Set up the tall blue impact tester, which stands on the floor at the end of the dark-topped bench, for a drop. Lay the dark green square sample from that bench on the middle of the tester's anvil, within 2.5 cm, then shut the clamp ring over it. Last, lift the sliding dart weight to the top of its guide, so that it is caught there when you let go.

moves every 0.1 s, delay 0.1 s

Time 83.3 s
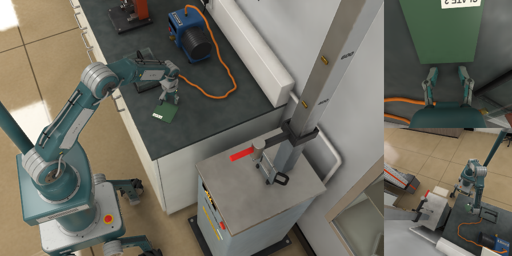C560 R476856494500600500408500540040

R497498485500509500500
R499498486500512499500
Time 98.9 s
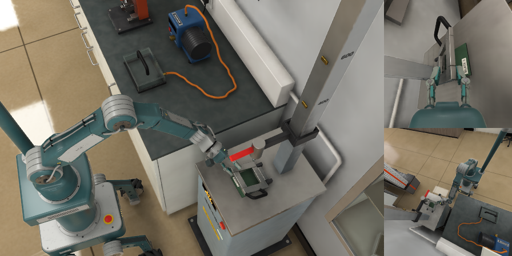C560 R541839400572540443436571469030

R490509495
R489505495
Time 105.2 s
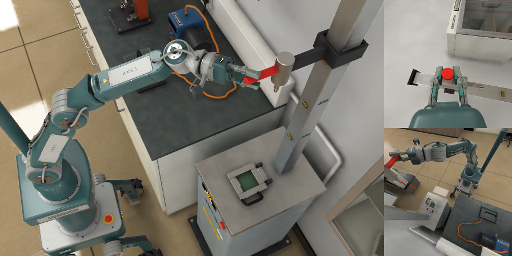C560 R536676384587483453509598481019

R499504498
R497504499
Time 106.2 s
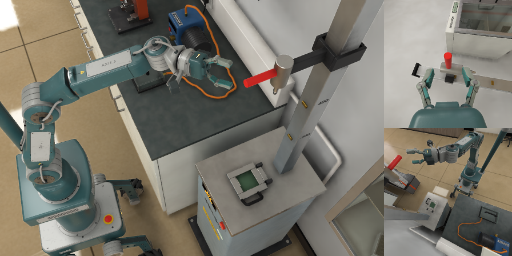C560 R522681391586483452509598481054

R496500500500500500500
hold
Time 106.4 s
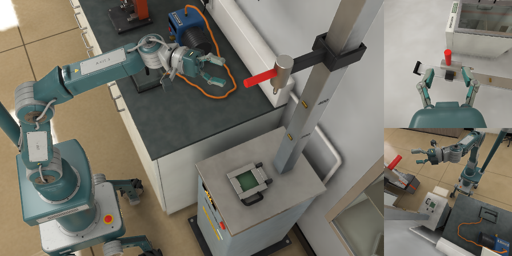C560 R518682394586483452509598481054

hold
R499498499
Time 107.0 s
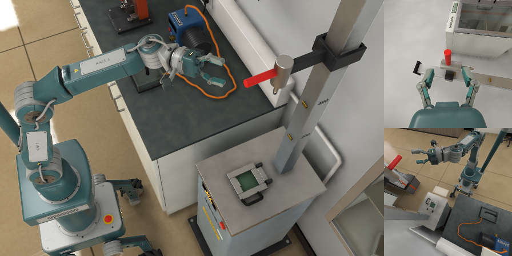C560 R518682394586483452509598481054

hold
hold
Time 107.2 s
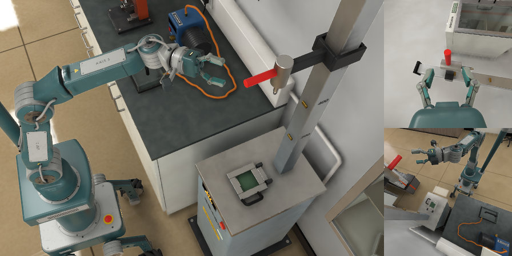C560 R518682394586483452509598481054

done
